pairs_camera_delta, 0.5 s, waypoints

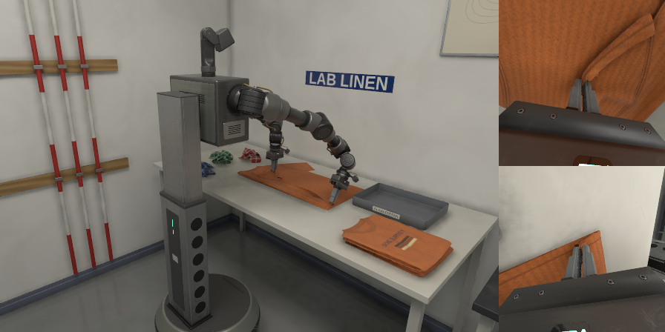R 411 170 1697, -39 92 -6, -62 -31 -72, 5. L 153 21 2130, -3 95 31, -73 19 -65, 5. Base. Camera 736, 1 -95 -32

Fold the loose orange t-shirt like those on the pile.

R: position x=+2 y=-1 z=+0 rotation rx=+2.5 ry=+0.7 rz=-2.1 grip=+5 | L: position x=+2 y=+0 z=+3 rotation rx=+1.2 ry=+0.4 rz=-1.1 grip=+8 | base forward=+0 left=+0 turn_left=+0.0
